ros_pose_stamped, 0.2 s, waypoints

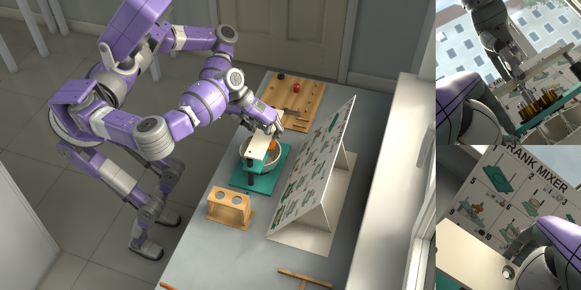R 589 0 180, 0 -1 -100, 100 0 0, 53, tips 15 11 124, 24 79 126, 6 79 125, -10 43 55. L 537 57 115, 76 -21 -61, -59 16 -79, 0, tips 15 -37 124, 16 -57 126, 6 -44 74, -10 -41 66. Base. Camera 930 -969 1287, -31 59 -75, 92 38 -8
right_pose: {position: {x: 0.5894, y: -0.0003, z: 0.1798}, orientation: {x: 0.706, y: 0.708, z: -0.002, w: 0.005}}
right_gripper: {position: 0.0526}
right_thumb: {thumb_x: 0.0149, thumb_y: 0.0114, thumb_z: 0.1245}
right_index: {index_x: 0.0244, index_y: 0.0790, index_z: 0.1256}
right_middle: {middle_x: 0.0059, middle_y: 0.0789, middle_z: 0.1252}
right_ring: {ring_x: -0.0098, ring_y: 0.0431, ring_z: 0.0553}
left_pose: {position: {x: 0.5372, y: 0.0567, z: 0.1146}, orientation: {x: -0.546, y: 0.714, z: -0.349, w: 0.267}}
left_gripper: {position: 0.0000}
left_thumb: {thumb_x: 0.0150, thumb_y: -0.0369, thumb_z: 0.1242}
left_index: {index_x: 0.0159, index_y: -0.0570, index_z: 0.1257}
left_middle: {middle_x: 0.0061, middle_y: -0.0437, middle_z: 0.0741}
left_ring: {ring_x: -0.0099, ring_y: -0.0407, ring_z: 0.0663}
base: {forward: 0.0000, left: 0.0000, turn_left: 0.000}

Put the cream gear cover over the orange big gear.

right_pose: {position: {x: 0.5887, y: -0.0003, z: 0.1763}, orientation: {x: 0.707, y: 0.708, z: -0.001, w: 0.000}}
right_gripper: {position: 0.0383}
right_thumb: {thumb_x: 0.0163, thumb_y: 0.0345, thumb_z: 0.1214}
right_index: {index_x: 0.0236, index_y: 0.0688, index_z: 0.1244}
right_middle: {middle_x: 0.0061, middle_y: 0.0674, middle_z: 0.1231}
right_ring: {ring_x: -0.0098, ring_y: 0.0432, ring_z: 0.0552}
left_pose: {position: {x: 0.5371, y: 0.0569, z: 0.1145}, orientation: {x: -0.546, y: 0.714, z: -0.349, w: 0.267}}
left_thumb: {thumb_x: 0.0151, thumb_y: -0.0366, thumb_z: 0.1249}
left_index: {index_x: 0.0162, index_y: -0.0567, index_z: 0.1260}
left_middle: {middle_x: 0.0061, middle_y: -0.0439, middle_z: 0.0749}
left_ring: {ring_x: -0.0099, ring_y: -0.0406, ring_z: 0.0664}
base: {forward: 0.0000, left: -0.0002, turn_left: 0.000}
